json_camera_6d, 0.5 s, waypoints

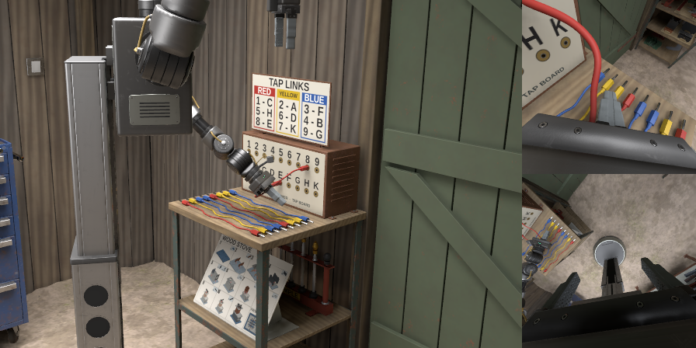R 60 -333 1510, -2 97 26, 21 26 -94, 110. L 74 98 2108, 73 69 -6, -35 30 -89, 0. Base. Camera 1510, 2 -97 -26
{"right": {"position": [0.060, -0.333, 1.510], "rotation": [0.978, -0.039, 0.204, 0.207, 0.255, -0.945], "gripper": 0.110}, "left": {"position": [0.074, 0.098, 2.108], "rotation": [0.593, -0.664, -0.455, -0.350, 0.296, -0.889], "gripper": 0.000}, "base": [0.000, 0.000, 0.000]}

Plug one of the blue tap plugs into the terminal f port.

{"right": {"position": [0.059, -0.333, 1.510], "rotation": [0.978, -0.038, 0.204, 0.207, 0.255, -0.945], "gripper": 0.110}, "left": {"position": [0.121, 0.111, 2.151], "rotation": [0.558, -0.636, -0.533, -0.429, 0.328, -0.842], "gripper": 0.000}, "base": [0.000, 0.000, 0.000]}
